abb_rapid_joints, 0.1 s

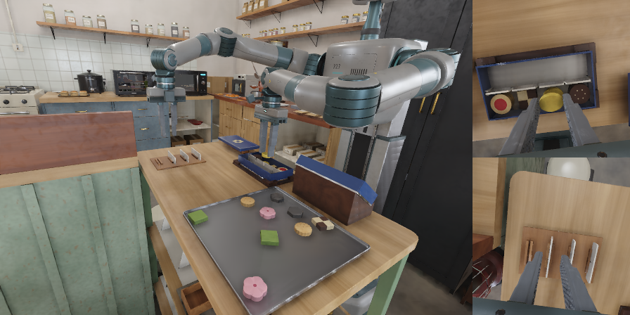R joints 106 27 -124 66 114 -72 119, 754 -268 112, 0 0 -100, -100 -4 0, 30. L joints 79 10 -86 115 81 -97 107, 448 -48 69, 1 1 -100, 6 -100 -1, 39. Torso joints 680. Base. Camera 950 602 345, -47 -81 -35, -87 48 5
T_ROB_R: MoveAbsJ [105.6,26.7,-124.1,65.8,114.4,-72.2,118.8], vmax, fine, tool0;
T_ROB_R: g_MoveTo 29.9;
T_ROB_L: MoveAbsJ [79.1,10.4,-85.9,115.2,80.6,-96.8,107.1], vmax, fine, tool0;
T_ROB_L: g_MoveTo 39.1;
Set_torso [680.1];
Set_base [0.0,0.0,0.0];

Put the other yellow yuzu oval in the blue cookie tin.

T_ROB_L: MoveAbsJ [78.9,9.9,-86.1,115.3,80.3,-96.4,106.9], vmax, fine, tool0;
T_ROB_L: g_MoveTo 37.2;
Set_base [0.0,0.1,0.0];
